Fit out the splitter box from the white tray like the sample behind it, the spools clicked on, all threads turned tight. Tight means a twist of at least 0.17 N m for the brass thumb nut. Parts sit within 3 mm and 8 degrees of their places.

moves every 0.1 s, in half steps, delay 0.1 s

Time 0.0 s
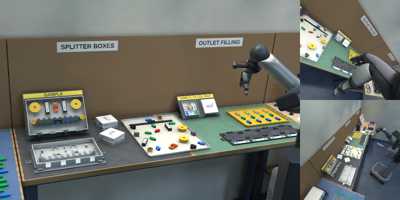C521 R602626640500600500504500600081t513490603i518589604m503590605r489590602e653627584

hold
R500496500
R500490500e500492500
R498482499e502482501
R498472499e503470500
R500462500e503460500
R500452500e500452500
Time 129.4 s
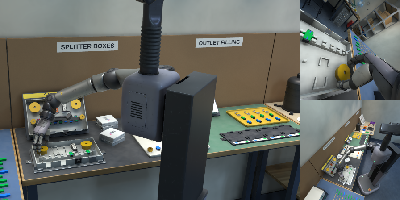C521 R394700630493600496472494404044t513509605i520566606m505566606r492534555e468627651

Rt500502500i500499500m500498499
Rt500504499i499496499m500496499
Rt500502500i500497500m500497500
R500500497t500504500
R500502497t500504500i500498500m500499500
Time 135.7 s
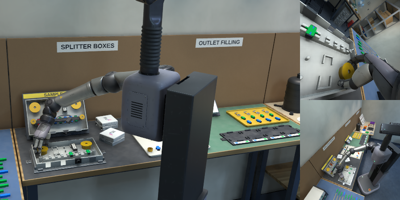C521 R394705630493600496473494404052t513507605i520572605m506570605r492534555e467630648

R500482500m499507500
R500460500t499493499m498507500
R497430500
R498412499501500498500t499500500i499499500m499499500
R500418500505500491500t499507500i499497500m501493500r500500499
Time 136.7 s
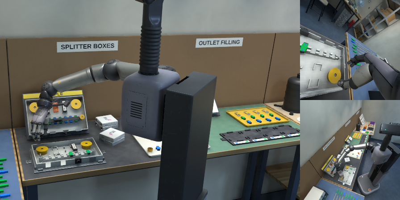C521 R394688630500600500472500404053t513507604i520572605m505572605r492534555e467618652

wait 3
R502498497
hold
R502498497
hold
hold
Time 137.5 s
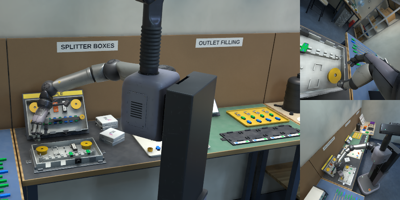C521 R394688630500600500472500404054t513506604i520572605m505573605r492534555e467618652

Rt500499500i500501500m500499500
Rt500496501i499506501m499491498
Rt500490500i496510500m499472483
Rt500487499i495514499m499467467
Ri495509499m500475465
Rt500492498i498504499m500491476
Rt500495499i498502499m501497490
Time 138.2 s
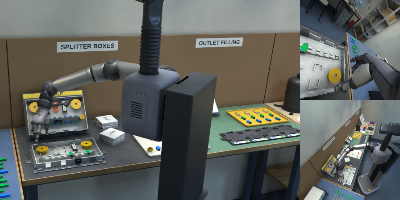C521 R394688630500600500472500404056t513493604i514587605m504538571r492534555e467618652

Rm501499495
Rm501499496
Rm500500497
hold
hold
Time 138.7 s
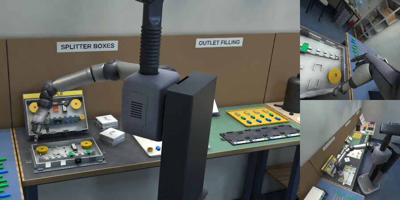C521 R394688630500600500472500404061t512489603i513589604m505536562r492534555e467618652

R519496505500494500500t500508501i499487501
R543496514500488500500t500512501i499483501
R579496530500478500500t500514501i500485501
R610496542500470500500t500513500i500494500
R634496553500462500500t500502500i500498500
R646498558501458498500t500505500i500492500m500500499
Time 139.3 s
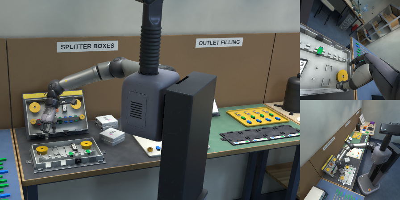C521 R408687635499600500485500401036t513505604i512572605m505537562r492534555e479615662

R650498559500456497500i500497500m501500500
R650498559500456497500i500497500m500500499
R652498560498456499500t501510499i501493499m500500498r500500498
R652498560500456500500t500501500i500499500m499500500r500500501
R652498560501454498500t500501500i500503500m500500501r500500501
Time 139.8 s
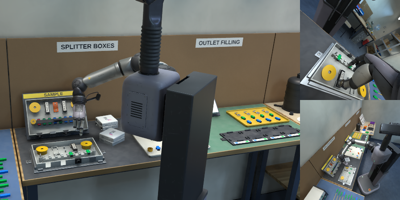C521 R440687648499600500517500401026t513512604i513564605m505537561r492534554e502612670

R652500560501454498500t500497500
R651500561500454497500t500499500
R652500560500456497500
R651498561500456497500
R653498561501456498500
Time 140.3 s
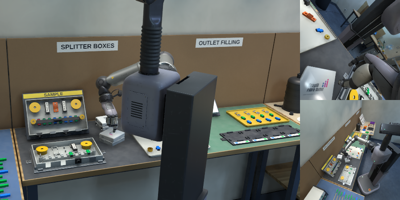C521 R472687661499600500548500412030t513510604i513569605m505537562r492534556e526611671

R651500561501456498500
R649504560501456498500
R637522556500458497500
R621544548500464497500
R588558534500474497500
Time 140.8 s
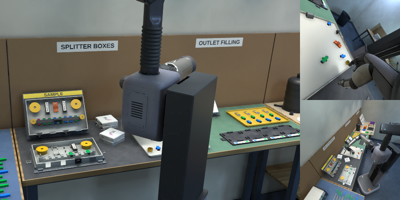C521 R503689674499600500573500431030t513510604i513569605m505537562r492534556e546613664

R552558521501484498500
R523542510
R508526503
hold
hold
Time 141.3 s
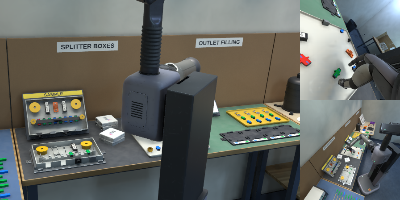C521 R512699678500600500579500439030t513510604i513569605m505537562r492534556e547614664

R498500499
R498500499
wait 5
R498498499
R497498500
hold
hold
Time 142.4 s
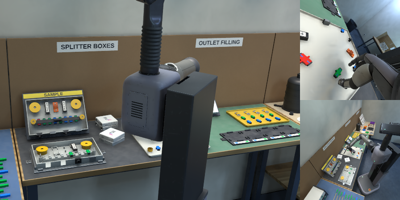C521 R512699678500600500579500439030t513510604i513569605m505537562r492534556e546614664

hold
R502502501
R505508507
R505518507
R503526505
R500530503
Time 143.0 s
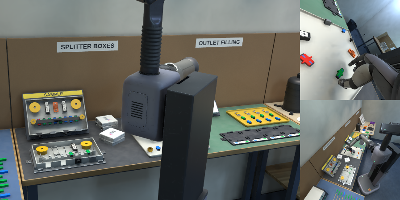C521 R513702679500600500579500439030t513510604i513569605m505537562r492534556e544614665

R499530502t500505500i500496500
R498524499t500506500i500495500
R498516499i500495500
Rt500504500i500495500
R498502499t500504500i500496500
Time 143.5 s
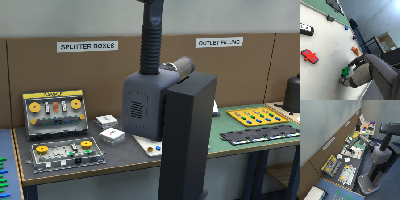C521 R513707679500600500579500439022t513516604i513563605m505537562r492534556e541614666

Ri500495500
R498496499t500504500i500496500
R498476499t500504500i500498500
R495452496500498500500i500497499r500500499
R478424485500484500500t500508498i501492498m500500498r500500498
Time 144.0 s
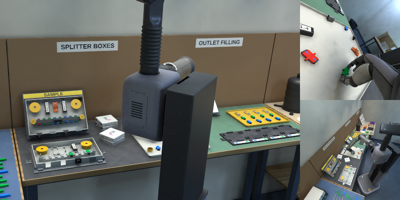C521 R513704679500600500579500439018t513519605i512561605m505537562r492534556e543614665

R457408471500468500500t501512497i502487497m500500497r500500497
R426414451500446500500
R403432438501430498500t501512497i502487497m500500497r500500498
R388458431501420498500m500500497r500500498
R382480429500418500500r500500498e390490532
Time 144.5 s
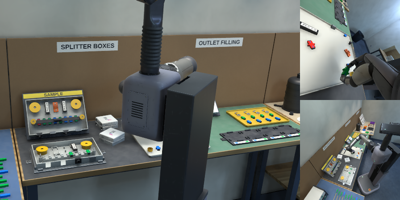C521 R498688670500600500596500474016t513520604i513560605m505537558r492534552e539612667

R382492426500416500500m500500497r500500498e375496528
R383498425500416500500e366496521
R383500422497416500500m500500498r500500498e360500509
R383500425497416500500m500500498r500501498e357498496
R383500425499416502500e362500484
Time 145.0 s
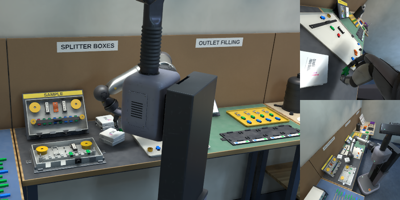C521 R472687655500600500594500535016t513520604i513560605m505537555r492534549e510612671

R383498425500416500500e359488472
R383498425500416500500m500501499r500501499e365482461
R385498426500416500500e372480452
R385498426499416502500
R385498426500416503500
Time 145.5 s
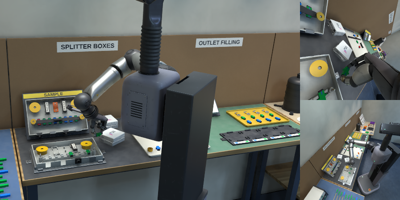C521 R450688641501600500560499580016t513520604i513560605m505538553r492535548e486609666

R383498425500416503500r500501499
R383498425500414500500
R383500425500414500500
R387504427500416500500
R394522434499422502500
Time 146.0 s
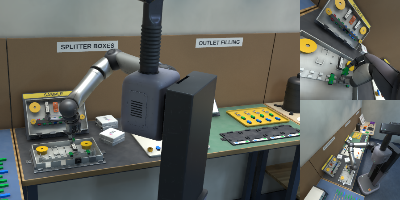C521 R422688624501600500495500600016t513520604i513560605m505538553r492536547e464606650

R408542442499432502500e458524454
R437556460499454502500
R465556477499474502500
R487542490
R497526498
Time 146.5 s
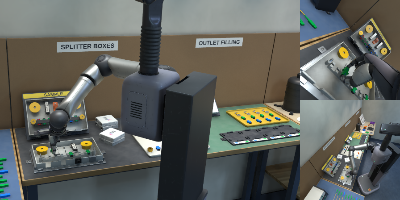C521 R409698616501600500463501593016t513520604i513560605m505538553r492536547e458612642

Rt502512497i500488497
R500504500502500501500
hold
R501500498
hold
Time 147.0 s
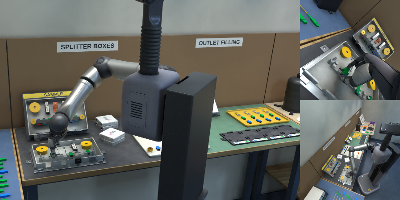C521 R409700616500600500463500593016t514520604i512559605m505538553r492536547e457613642

hold
hold
hold
R502498497
hold
Rt499512498i502488498
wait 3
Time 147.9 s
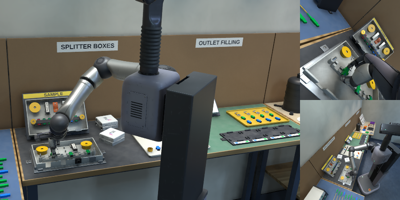C521 R409699616500600500463500593016t513520605i512559605m505538553r492536547e457613642

hold
R502502501502494501500
R502506504503488502500
R505508504
R503506502
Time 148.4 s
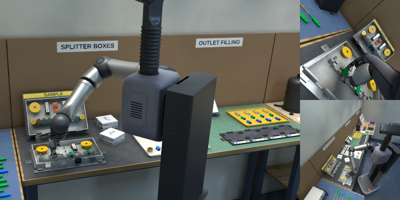C521 R409700617499600501459498591016t513520605i512559605m505538553r492536547e458613642

R502504501
R499504502501498498500
R498504499
hold
R501502496500500500500
